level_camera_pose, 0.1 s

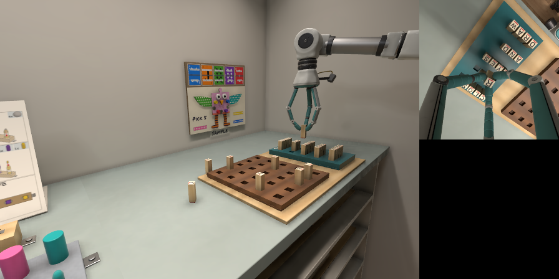R 341 140 725, 0 100 -1, -67 -1 -75, 15, tips 0 -13 199, 13 7 199, -13 7 199. Base. Camera 258, -1 23 97, 100 5 0
R585535431500600499433499425015t500500500i500500500m500500500 B500500500

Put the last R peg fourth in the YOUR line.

R587536440500600500423500437000t500501499i496499499m503499499
